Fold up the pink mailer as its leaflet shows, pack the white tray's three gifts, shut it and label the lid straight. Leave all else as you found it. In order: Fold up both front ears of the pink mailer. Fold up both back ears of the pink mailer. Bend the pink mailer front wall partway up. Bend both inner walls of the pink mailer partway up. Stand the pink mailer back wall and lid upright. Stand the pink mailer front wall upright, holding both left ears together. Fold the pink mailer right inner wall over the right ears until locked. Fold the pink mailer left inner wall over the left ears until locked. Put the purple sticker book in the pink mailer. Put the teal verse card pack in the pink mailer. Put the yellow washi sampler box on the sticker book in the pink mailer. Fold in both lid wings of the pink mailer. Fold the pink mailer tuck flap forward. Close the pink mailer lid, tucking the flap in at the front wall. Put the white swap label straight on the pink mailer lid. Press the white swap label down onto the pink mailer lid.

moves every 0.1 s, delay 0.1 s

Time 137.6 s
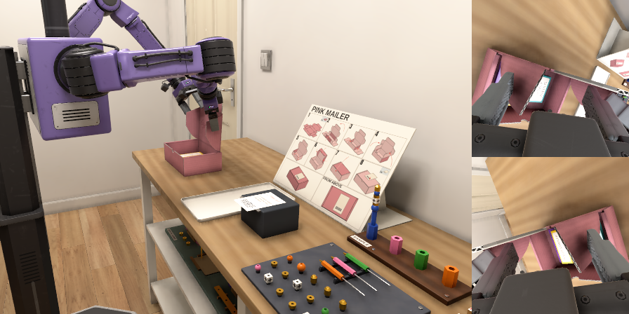C517 R480570593505581558524556420094e488510479 L461570628551581470552444436094e384467613

R508499490495484501500 L496500513503515505500
R506498492497486499500e501507496 L496499511503514502500
R506495491498487499500e501506495 L495495510503512501500
R505483483499490499500e501500485 L491485512503510500500
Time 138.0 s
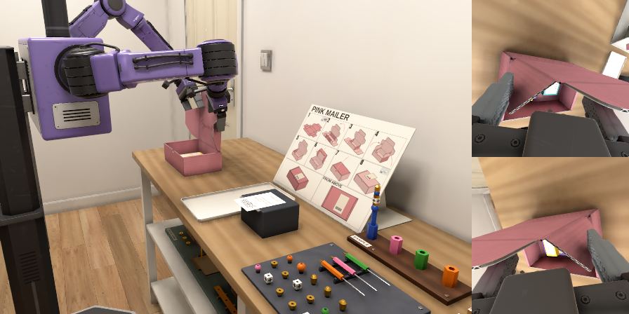C517 R483570589494584553537552423094e488512476 L460570633540584465542448426094e387469614

R505473475500494501500e501494475 L488474514503507500500e490489496
R503474474500500506500e501495472 L486466512504505500500e487483491
R501484477500506512500 L488463508505503501500e489480485
R499495482500511516500 L491465503507502503500
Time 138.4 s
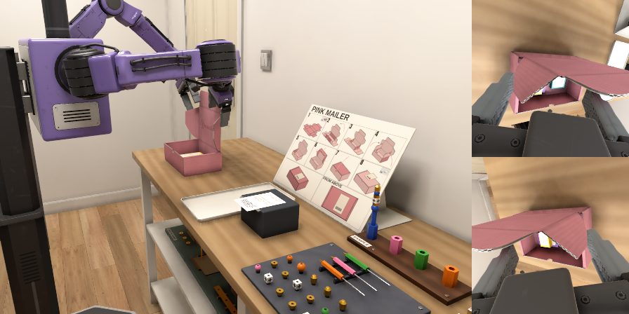C517 R485563582488584553540553425094e489511468 L456562637538586465536451420094e383465611

R500501486500513518500 L496468499509501504500
R500503488500513519500 L502474492511500506500
R500503488500513519500 L507480486512499508500
R499502487501513518500 L510484481513498509500
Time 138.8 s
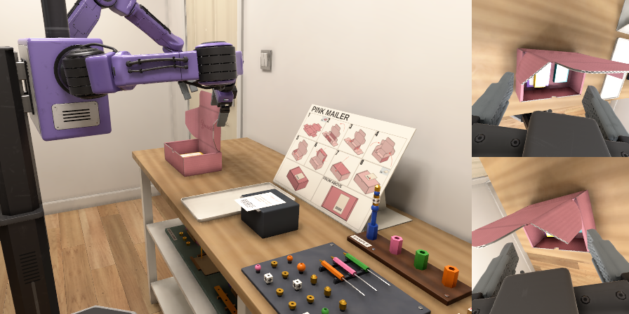C517 R484563577479581555517559421094e489513463 L455551636533591474537462415094e383459601

R499502487501513518500 L511486480513498509500
R500503488500513518500 L511487480513498508500
R500502488500513518500 L512487481513498508500
R500502489500513518500 L514488480512497508500
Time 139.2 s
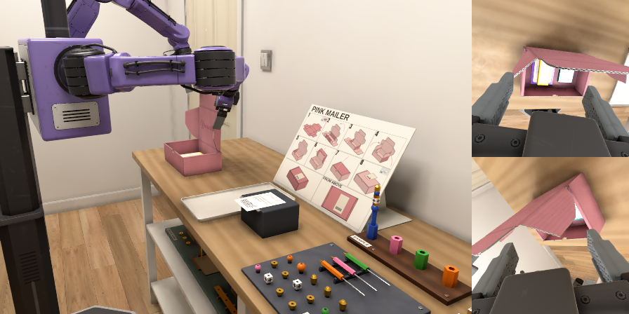C517 R484563573471575560492560421094e488515457 L459547630524597489542479412094e388457586

R501502489500513518500e497511482 L516488479512497508500e512503467
R503503491500513518500 L519491478510498507500e511504477
R508504495501513517500 L523494479508499506500e510506488
R518507506500510513500 L526499481506499504500e511508499
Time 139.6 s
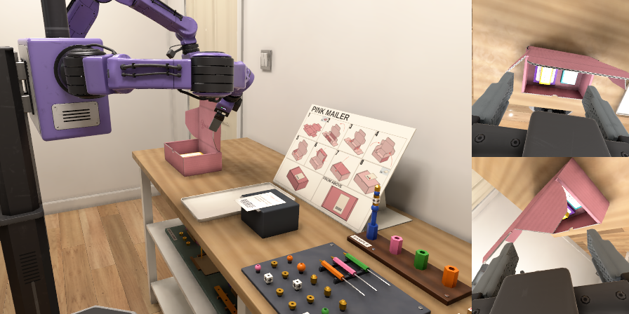C517 R485564569466568565468556424094e487518452 L465543622515599503546495411094e392458577

R527509516500506508500 L528503484e511509507
R524507517500503504500 L521504490e508507509
L512502495
R504501504
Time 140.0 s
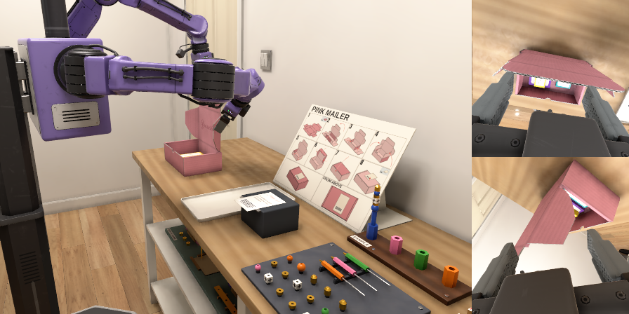C517 R492567573464565567457552427094e488521457 L473544618512599507547500412094e395461578

hold
hold
R500500500
hold
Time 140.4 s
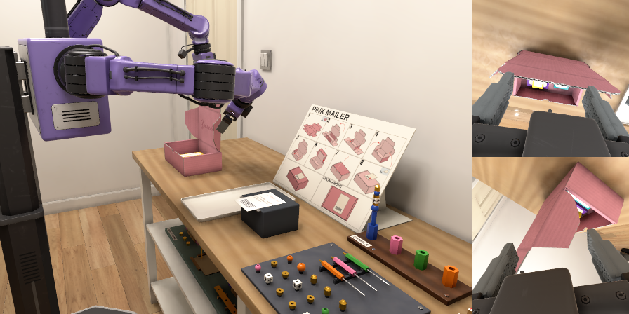C517 R492567574464564568457553427094e488521457 L473543617512599507547500412094e395461579

hold
R501501501 L500500501
L499500501
hold
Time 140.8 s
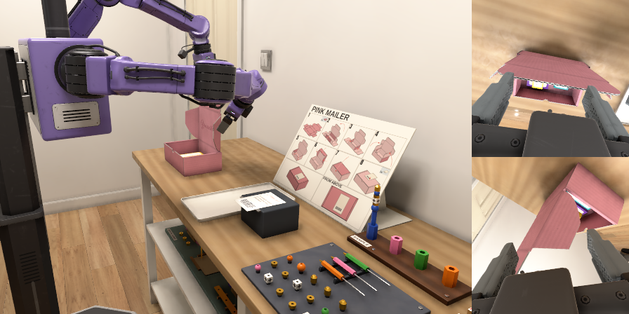C517 R493567574464564568457553427094e488521457 L473543617512599507547500412094e395461579

hold
hold
hold
hold
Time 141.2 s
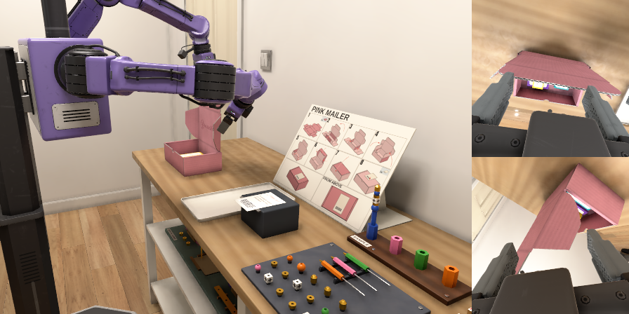C517 R493567574464564568457553427094e488521457 L473544618512599507547500412094e395461579

L497504498500501500500
L495508497e497498503
L495511497e497498506
L495511498e497498508
L490509495e492494506
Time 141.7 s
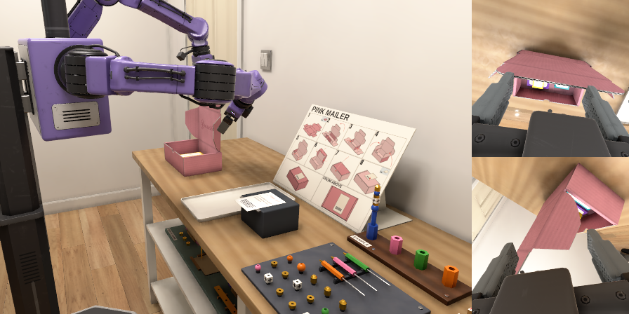C517 R493567574464564568457553427094e488521457 L472546617513599507546500411094e394460580

L481508490e485489504
L474507486e480486498
L471510484
L473513485
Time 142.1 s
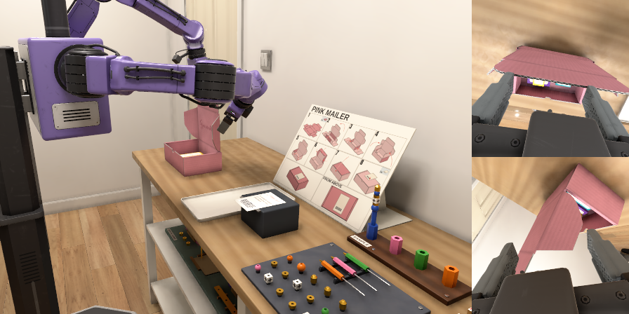C517 R493567574464564568457553427094e488521457 L466548614513599507546500411094e388456580

L477516488
L481520490
L485524492
L488529494
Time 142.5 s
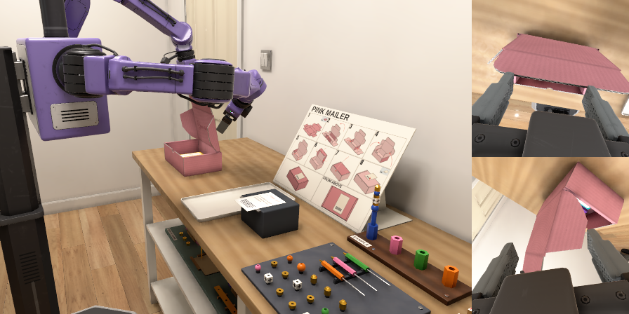C517 R492567574465564568457553427094e488521457 L458550609514599507546500411094e384453578

L493532496
L495531497
R501500500 L496529498
L496528498
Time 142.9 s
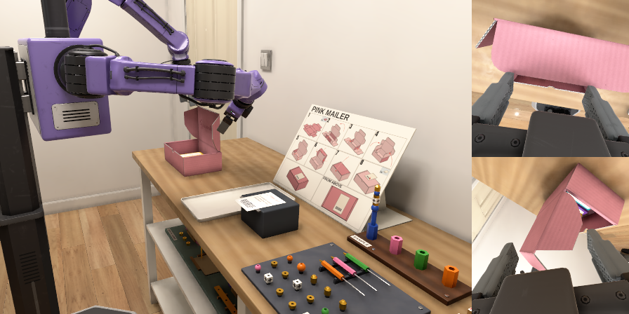C517 R493567574464564568457553427094e488521457 L455559608513599507546500411094e387455578

L498526499
L499524499
L500519500
L501503500
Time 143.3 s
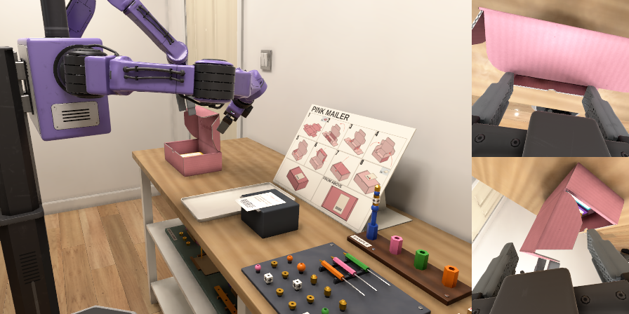C517 R493567574464564568457553427094e488521457 L454568608513599507546500411094e390457580

L502485501
L505468502
L509459505
L516456508
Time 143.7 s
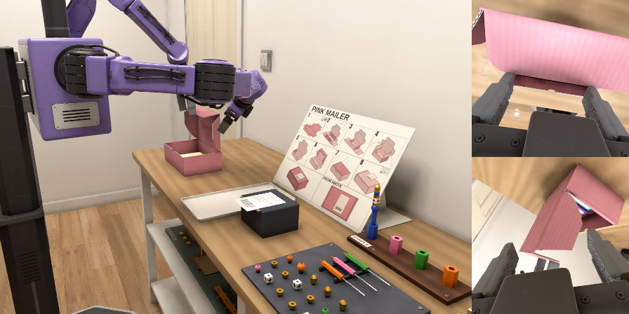C517 R493567574464564568457553427094e488521457 L455564608513599507546500411094e389456579

L520457515
R499501501 L508465530
R498501502 L491476544498499500500
R496501503 L481490548492495500500
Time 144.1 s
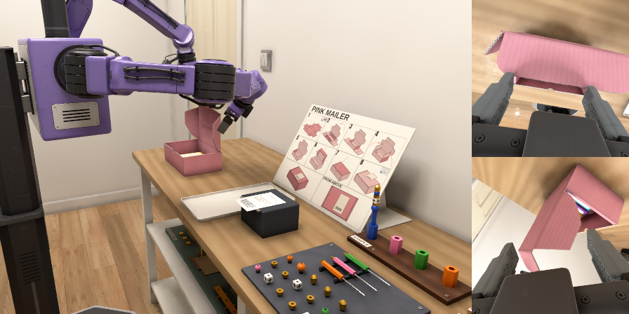C517 R493567574464564568456553427094e488521457 L459549614512599507546500411094e384454582

R495500503 L480502542486490500500
R496501503 L487511532482487501500
R497501502 L492515524481486501500
R498502501 L496516519480486501500
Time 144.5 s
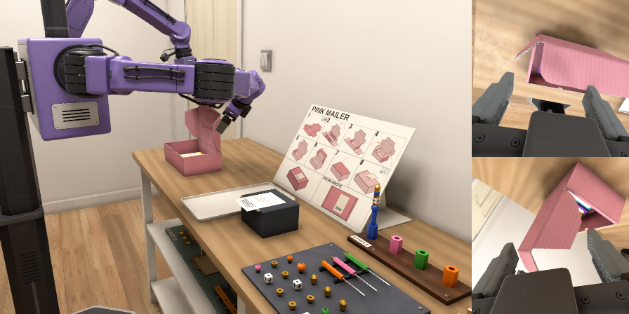C517 R491567575465565568457553427094e488521458 L453549628512599492556487418094e382457597

R497501501 L497516516480486500500
R496501502 L496516516480486500500
R495501503 L496515517480486500500
R496501503 L497515517480486501500
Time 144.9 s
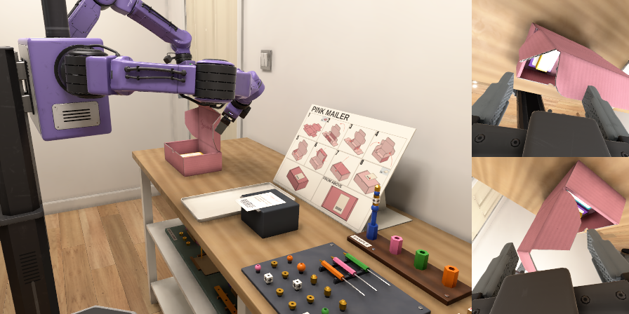C517 R491568575465565568457553427094e488521458 L452555633514595471568469433094e382464611

R497501502 L498515517480486501500
R497501502 L498515516480485500500
R496501502 L498514517480485500500
R496501502 L497514517480486500500
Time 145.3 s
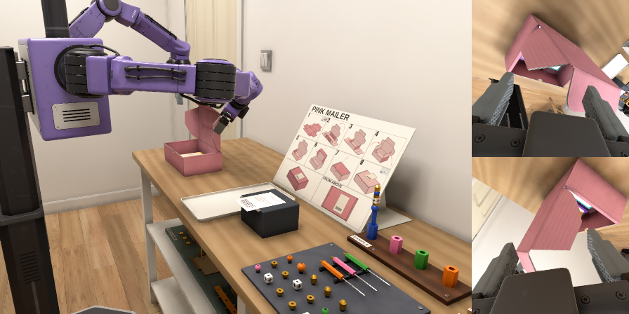C517 R490568576464564568457553427094e488521459 L452560639520586453578457455094e381474623

R496501502 L498514518480486500500
R497501502 L498514518480486500500
R497501502500500501500 L500514515480486500500
R497501502 L503514503484489501500
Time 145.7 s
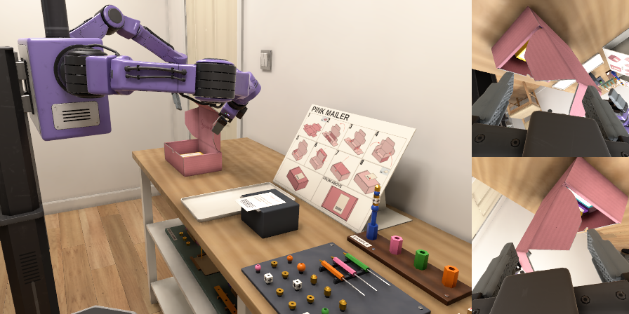C517 R488569577464565568457553427094e488521459 L451564645529573438584449479094e379486632

R497501502 L507514491489492500500
L507510487494495500500
R499500499
hold
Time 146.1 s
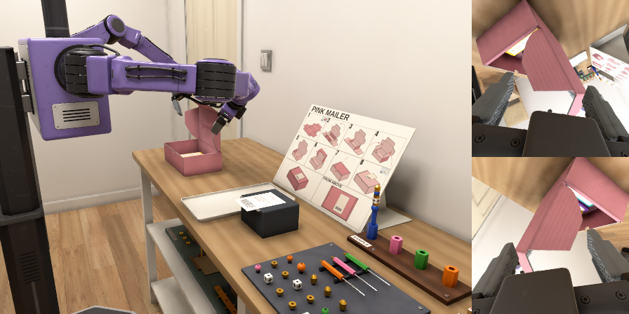C517 R487569578464564568456552427094e488521460 L453569643535565432585448494094e380490634

hold
hold
L500500500
R500500500
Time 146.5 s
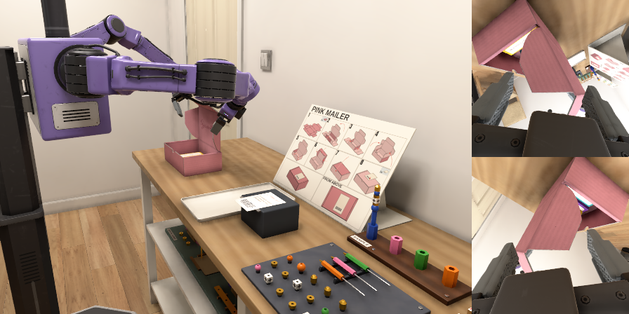C517 R487569578464564568456552427094e488521460 L453569643535564432585448494094e380490634

hold
R499499499 L500499498
hold
hold
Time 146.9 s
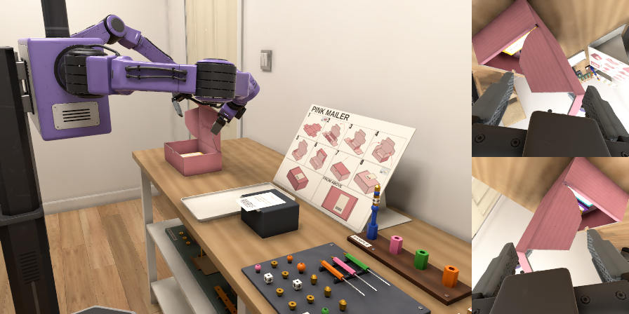C517 R487569578464564568456552427094e488520459 L453569643535564432585448494094e380489634

hold
hold
R495507508501498498500 L505508492501503498500
R492514515502496495500 L509514485503506495500
R491514517503494493500 L511515483504507493500
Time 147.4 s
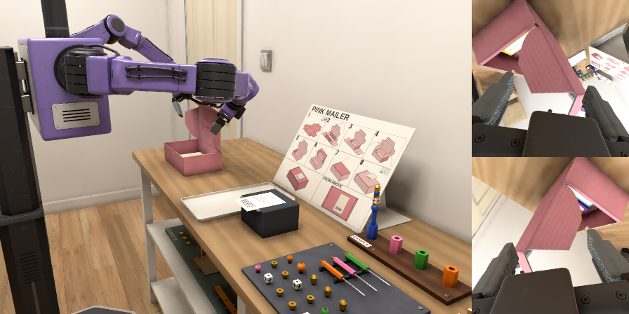C517 R486571579464564568459554427094e488521461 L454571640535564432584446491094e381490633

R494509515504494493500 L509509487503507493500
R494503510502498498500 L506503489501502498500
R493500508499503503500e500502505 L502499489499497503500
R491498508497506506500 L502498487497494506500
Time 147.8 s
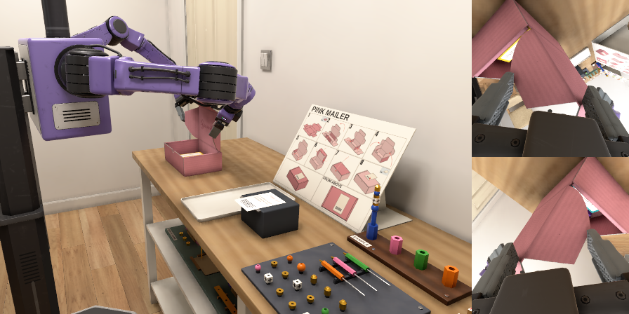C517 R484573584464564568463557427094e489522465 L457573636534565432581443487094e382490633

R490498509496507507500 L502498486496493507500
R490498511495507506500 L504498486498493508500
R490498513493506504500 L505498485501494508500e508484487
R489496515489504499500 L506496483506496508500
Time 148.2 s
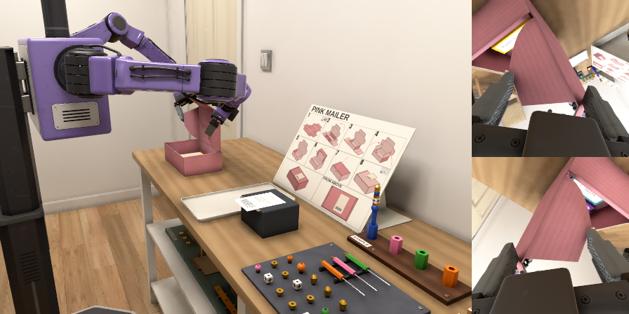C517 R481572586465565567454551427094e489521467 L457572632534565432586449494094e383488631

R490495516486502495500 L507495483511498509500
R491494516483500492500 L508494483516499509500
R492495515483499490500e492470540 L508495486518500509500
R495496511487499492500e493480529 L506496490514501506500
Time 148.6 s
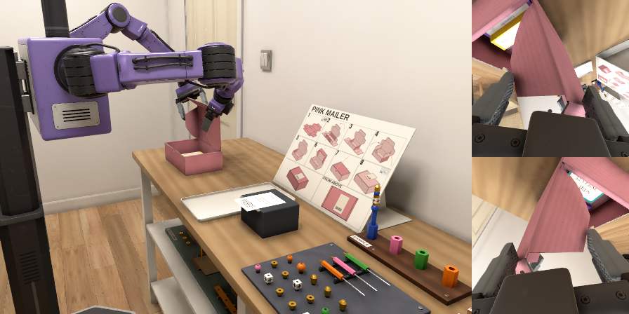C517 R478571592470577556455540421094e488513477 L460571626528577443591460491094e387480624

hold
hold
hold
hold
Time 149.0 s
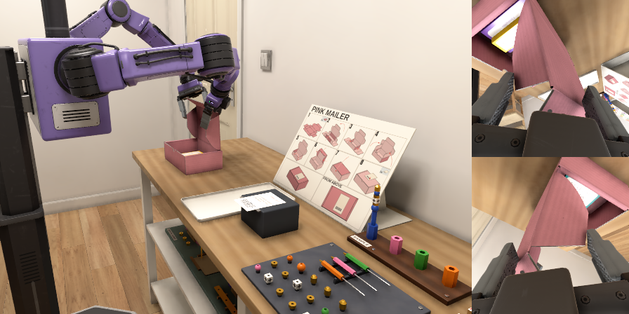C517 R477570594474583549457536417094e487508484 L461570625524583450592465486094e390475617

R500500500500501500500
R499500501501502500500
R498500502
R497500504500502500500
R496499506
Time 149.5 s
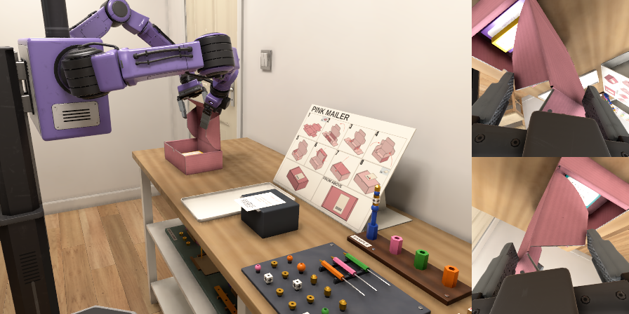C517 R477570594475583550455536418094e487507484 L461570625525583450592464486094e390475617

R495499508500501500500
R494500509
R495500509501499500500
R495500509500497500500
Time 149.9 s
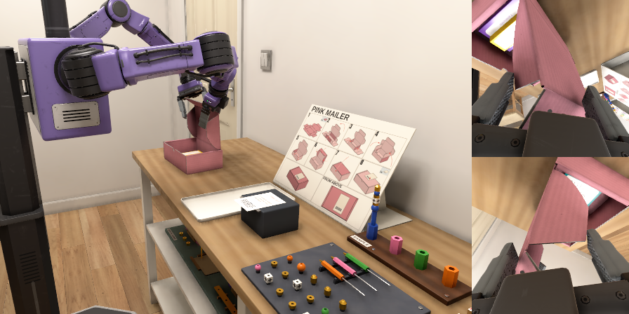C517 R475570597475583550454536419094e486507487 L461570625524583450592464486094e390475617

R495500509500496500500
hold
hold
R499500501
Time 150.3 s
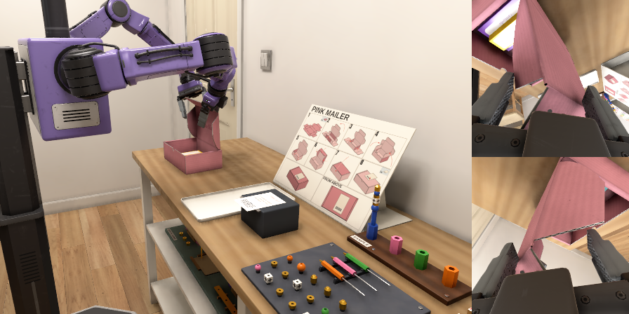C517 R474570599474583549457536417094e485507490 L461570625524583450592464486094e390475617

hold
hold
R506485492
R511472484500499499500e503488482
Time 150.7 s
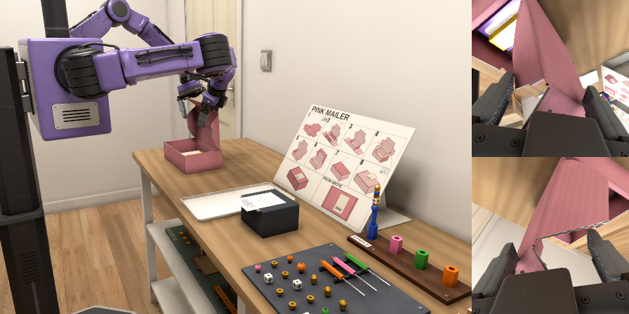C517 R474570599474583549457536417094e485507490 L461570625524583450592464486094e390475617

R516467481500495496500e503488480
R516475483500491493500
R516486490501486490500
R514495496501484488500
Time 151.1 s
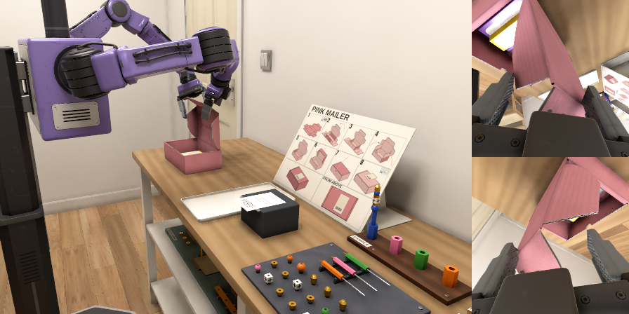C517 R479561594475584548464538415094e486504484 L461570625525583450592464486094e390475617

R513500499501482486500
R512502500500482486500
R512502500500482486500
R511502499501483487500e500505505
